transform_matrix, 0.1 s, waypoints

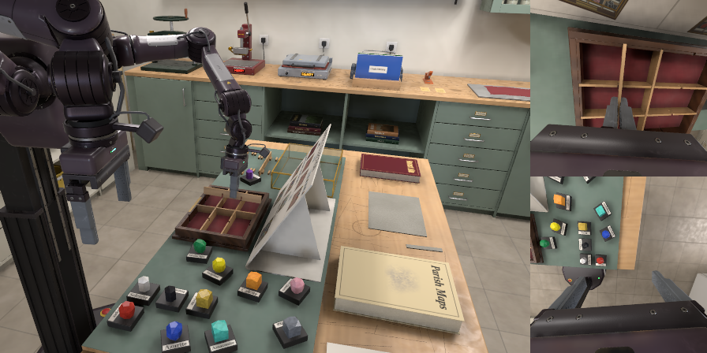R 389 -476 344, 0 0 -100, 0 -100 0, 110. L 491 95 68, -5 -17 -98, -15 -97 18, 3. Base. Camera 668 -970 673, -7 89 -45, 100 9 2
right matrix: 1.000 0.000 -0.002 0.389 0.000 -1.000 0.003 -0.476 -0.002 -0.003 -1.000 0.344; gripper: 0.110
left matrix: 0.987 -0.149 -0.054 0.491 -0.157 -0.972 -0.173 0.095 -0.026 0.180 -0.983 0.068; gripper: 0.003
base: 0.000 0.000 0.000

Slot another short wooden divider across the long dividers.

right matrix: 1.000 0.000 -0.001 0.389 0.000 -1.000 0.001 -0.477 -0.001 -0.001 -1.000 0.344
left matrix: 0.990 -0.132 -0.054 0.492 -0.139 -0.976 -0.166 0.095 -0.030 0.172 -0.985 0.065; gripper: 0.000
